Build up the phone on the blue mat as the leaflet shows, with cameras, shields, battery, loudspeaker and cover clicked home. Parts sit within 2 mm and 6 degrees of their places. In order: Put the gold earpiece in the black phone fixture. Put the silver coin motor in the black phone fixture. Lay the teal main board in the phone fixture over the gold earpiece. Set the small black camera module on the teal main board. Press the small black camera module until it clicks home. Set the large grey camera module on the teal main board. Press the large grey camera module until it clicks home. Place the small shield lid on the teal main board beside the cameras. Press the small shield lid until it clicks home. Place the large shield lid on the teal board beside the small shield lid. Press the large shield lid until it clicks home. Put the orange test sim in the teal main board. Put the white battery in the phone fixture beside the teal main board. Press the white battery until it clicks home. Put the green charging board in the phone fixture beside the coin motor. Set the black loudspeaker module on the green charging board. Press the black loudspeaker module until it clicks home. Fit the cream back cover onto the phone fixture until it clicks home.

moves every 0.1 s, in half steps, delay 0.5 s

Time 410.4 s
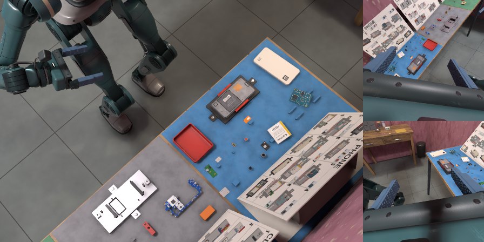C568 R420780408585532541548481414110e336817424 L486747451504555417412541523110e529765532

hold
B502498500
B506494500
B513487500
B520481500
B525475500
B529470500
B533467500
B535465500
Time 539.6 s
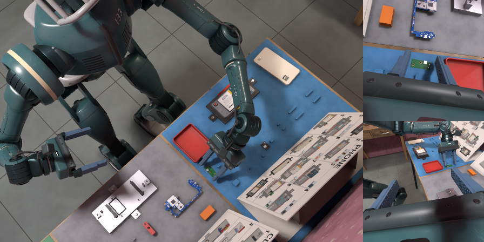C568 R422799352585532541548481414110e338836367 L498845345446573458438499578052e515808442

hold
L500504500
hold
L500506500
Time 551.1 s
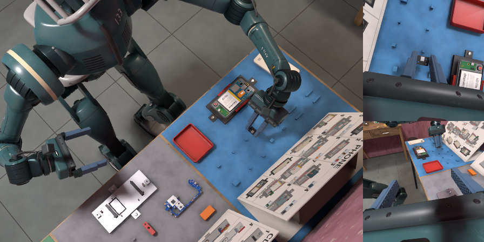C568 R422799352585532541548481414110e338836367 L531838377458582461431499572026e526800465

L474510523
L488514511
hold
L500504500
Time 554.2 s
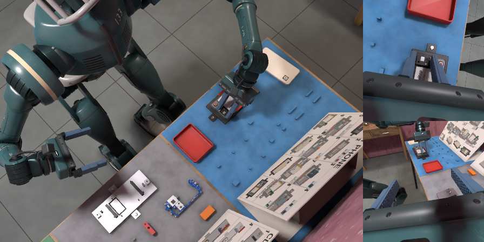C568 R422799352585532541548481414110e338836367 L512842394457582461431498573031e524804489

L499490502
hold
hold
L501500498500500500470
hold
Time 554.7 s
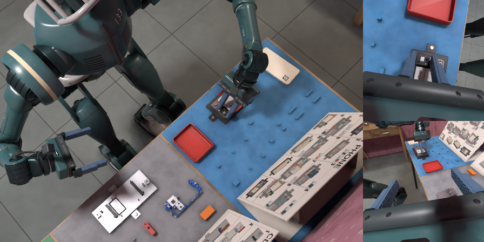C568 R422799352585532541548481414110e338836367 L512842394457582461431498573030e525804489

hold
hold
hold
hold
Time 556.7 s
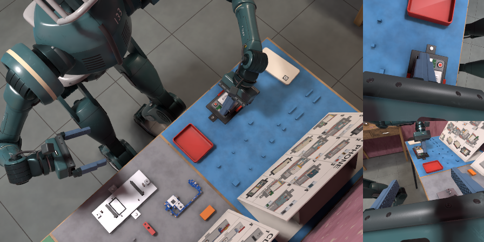C568 R422799352585532541548481414110e338836367 L511842393457581461431499573000e524804489

L500486500
hold
L500496500
hold
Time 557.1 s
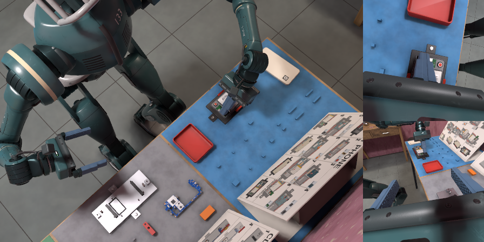C568 R422800352585532541548482414110e338836367 L512841393457582461431498573000e525804489

hold
L502500501498498499540
L510494508500490500540
L519490519500480500540
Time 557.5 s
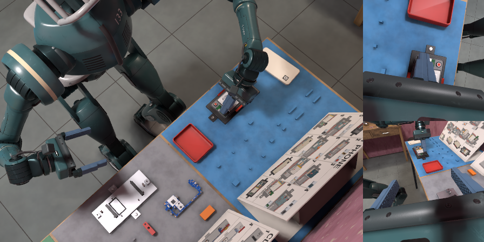C568 R422799352585532541548481414110e338836367 L511840394457582461431498573000e525803489

L532490530501468498540
L543496537501458498540
L551500544500450500540
L555502550500446500540
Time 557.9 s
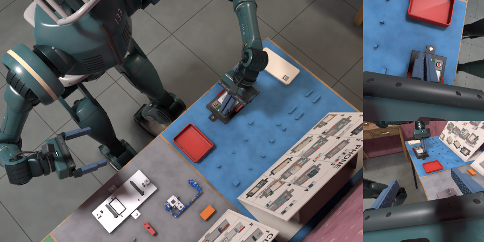C568 R422799352585532541548481414110e338836367 L512839394458582460430499572008e525803489

L558502553502444501540
L559502551502442501533
L559502551500442500500
L558502553500444500500
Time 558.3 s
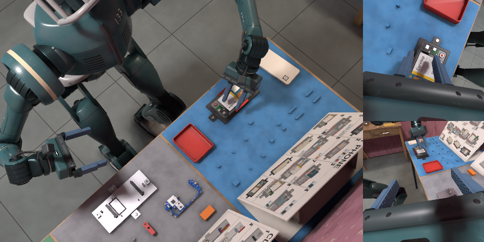C568 R422799352585532541548481414110e338836367 L519837400470582452414499552044e524800499

L558502553502444501500
L558502553502442501500
L558502553502442501500
L558502553502444501500
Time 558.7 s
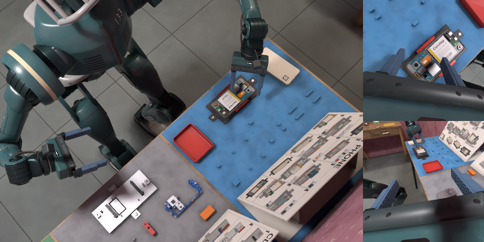C568 R422799352585532541548481414110e338836367 L531838411492583445401499512080e520792513

L556502552502444501500
L555504552501446498500
L548506547500452500500
L539512540502460501500
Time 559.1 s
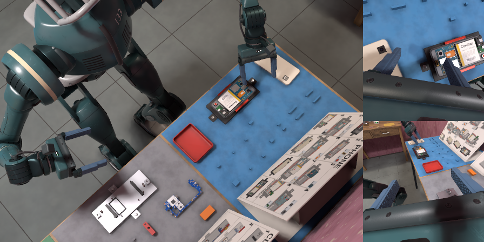C568 R422799352585532541548481414110e338836367 L544838422515583447404499471090e516784522

L524516523502476501500
L510522508500490500500
L502516501
hold
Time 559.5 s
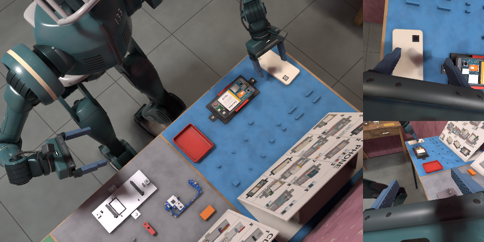C568 R422799352585532541548481414110e338836367 L556839433535584458423499436090e513780526

hold
hold
hold
L500502500500500500492
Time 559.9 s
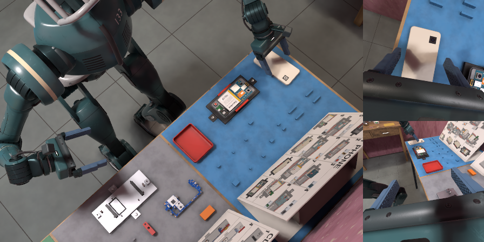C568 R422799352585532541548481414110e338836367 L560842437540584464434499425090e513780526

L502506501
L501510503
L501510503
L502510501
L502510501
L500508500
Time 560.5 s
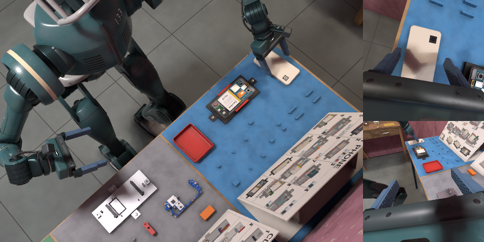C568 R422799352585532541548481414110e338836367 L560843437540584464434499425086e513780526

L500506500
L500506500
hold
L500502500
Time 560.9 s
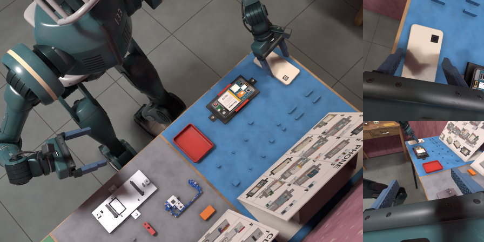C568 R422799352585532541548481414110e338836367 L560845438540584464434499425082e513781526

hold
hold
L500500500500500500485
hold
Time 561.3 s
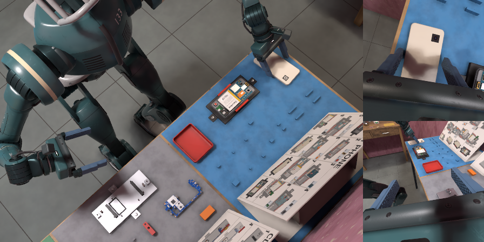C568 R422799352585532541548481414110e338836367 L560846437540584464434499425082e513782526

hold
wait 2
L500500500500500500491
hold
hold
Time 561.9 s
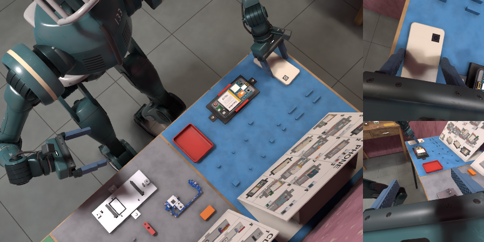C568 R422799352585532541548481414110e338836367 L560847437540584464434499425074e513782526

L498484499
L494468498500496500500
L484460491500484500500
L473464479500470500500
L464476469500460500500
L458488467500454500500e528552448
L455496464500450500500e530566428
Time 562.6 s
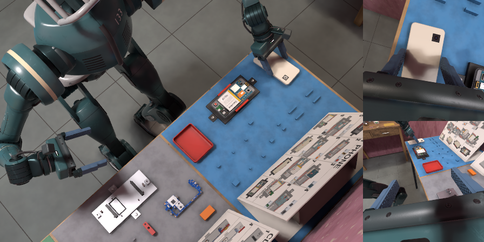C568 R422799352585532541548481414110e338836367 L560845437540584464434499425073e513781526

L453498464500446500500e529574413
L451500463500444500500
L451500465500444500500e521558391
L449500464502444501500e522536389
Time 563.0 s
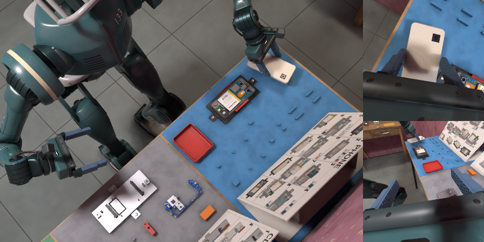C568 R422799352585532541548481414110e338836367 L554838433547584474453499412073e516785523

L449500462502446501500e524506390
L453500464500450500500e532460401
L458500469500456500500e535424413
L459498472500456500500e527416412
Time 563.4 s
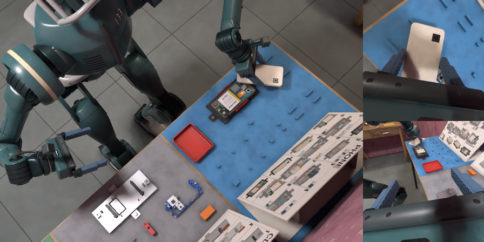C568 R422799352585532541548481414110e338836367 L545838426554584491485499401073e521800505

L455500470499452502500e513428410
L456500469499450502500e502446412
L457500471500454500500e494462422
L466504476500464500500e492478442
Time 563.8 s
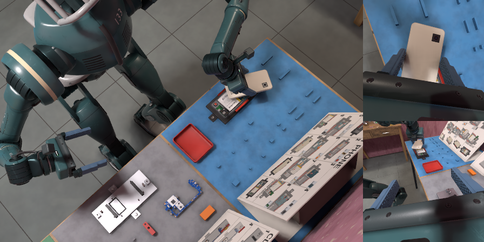C568 R422800352585532541548481414110e338836367 L534838418553583515527500404073e527801483

L478512484500478500500e493488464
L490514492499490502500e497494484
hold
hold
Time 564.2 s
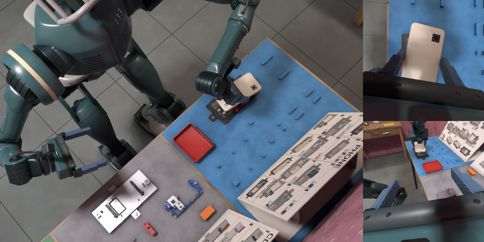C568 R422799352585532541548481414110e338836367 L526838412546583530554500416073e530786464

L500500500500500500500
hold
L500502500
L503504503e503492505
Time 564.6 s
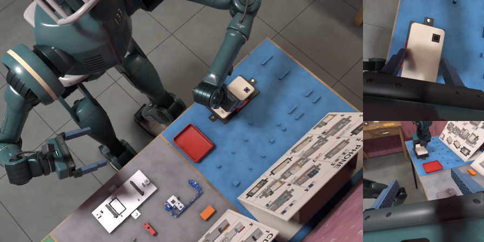C568 R422799352585532541548482414110e338836367 L521839408540583539569500428073e529782455

L506504506498500499500e503486505
L506504506e504484508
L504506506500500500500e501486498
L503504503e501486498
L502504501e501486498
L502504501e499488496
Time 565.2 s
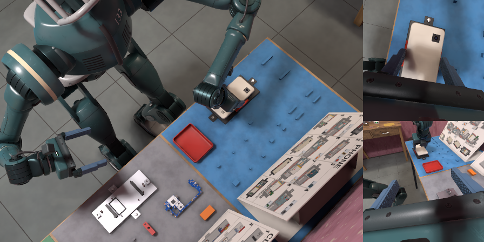C568 R422799352585532541548481414110e338836367 L521840409540583539569500428073e529782455

L500504500e499490496
L500504500e499488496
Le499488496
L500502500e498488493
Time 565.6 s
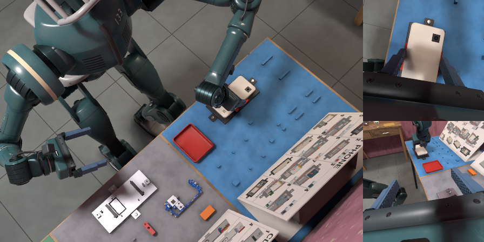C568 R422799352585532541548482414110e338836367 L522841410540583538569500428073e529779456

L500504500e499486496
Le499492496
R500500500 L500500500
hold
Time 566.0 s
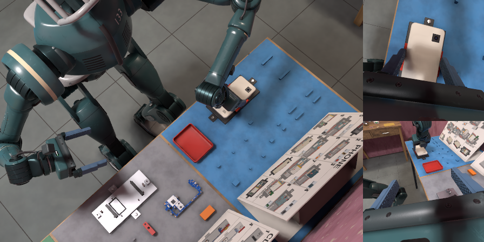C568 R422799352585532541548482414110e338836367 L522842410540583538569500428073e529776455

hold
hold
hold
hold
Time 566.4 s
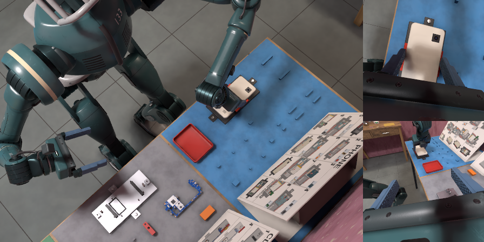C568 R422799352585532541548481414110e338836367 L522842410540583538569500428073e529774454

hold
L500502500
L500506500
L500508500
L500510500
L500514500
L500516500
L500518500
L500520500
L500524500
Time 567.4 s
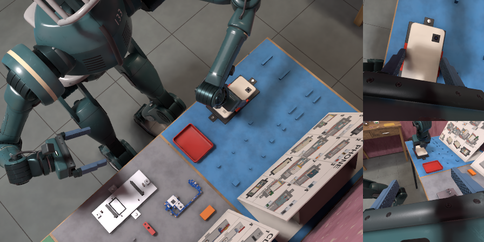C568 R422799352585532541548481414110e338836367 L522842410540583538569500428073e529774454

L500524500497500501500
L501502498499500502500
hold
hold
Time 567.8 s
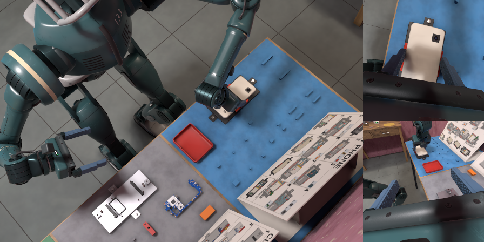C568 R422799352585532541548481414110e338836367 L522842410541583539569500428073e529774454

hold
hold
hold
L500500500500500500500
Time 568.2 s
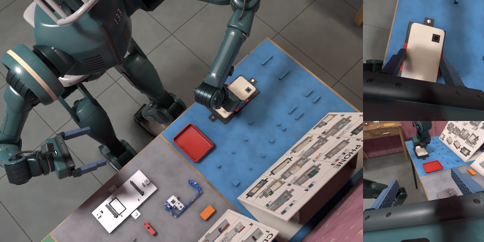C568 R422799352585532541548481414110e338836367 L522842410541582539569499428073e529774454

hold
hold
hold
L500500500500500500524
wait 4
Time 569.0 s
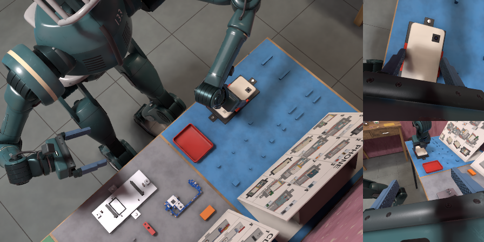C568 R422799352585532541548481414110e338836367 L522842410541583539569499428073e529774454

hold
L500498500
Re500500500 L500486500499500502500e500480500
L497470501e501462504
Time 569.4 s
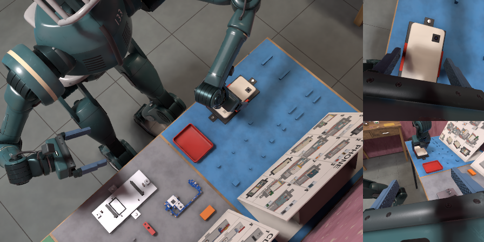C568 R422799352585532541548481414110e338836367 L522842410541582539569499428092e529774454

L488452511494500506500e503448522
L477440524490500511500e505442542
L466436539486500516500e507448563
L460442546486500518500
L461454542486500518500
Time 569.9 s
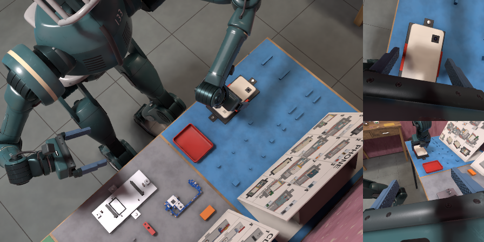C568 R422799352585532541548482414110e338836367 L522840410540583539569500428097e529772454

L470464532489498515500
L478474522492498510500
L487484515496500507500
L494492506
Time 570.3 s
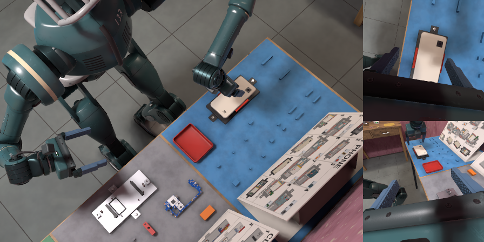C568 R422799352585532541548481414110e338836367 L518830415535588533569500428097e530761462

hold
L500500500
hold
hold
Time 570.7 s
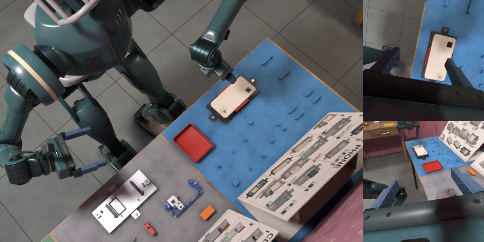C568 R422799352585532541548481414110e338836367 L511821422525594525570500428097e531759475

hold
hold
hold
hold
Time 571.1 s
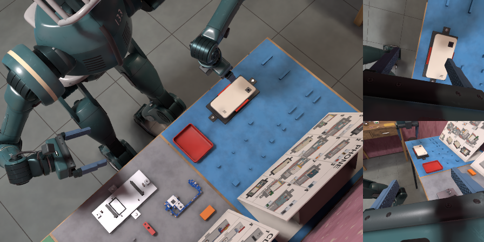C568 R422799352585532541548481414110e338836367 L510820423523594524569501428097e530758476

hold
hold
hold
hold
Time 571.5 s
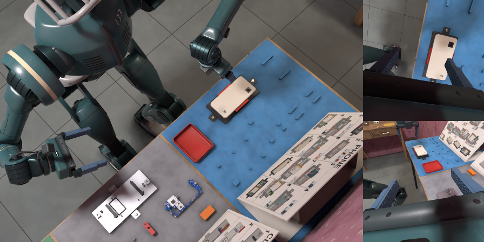C568 R422799352585532541548481414110e338836367 L510820423523594524569501428097e530758476

done
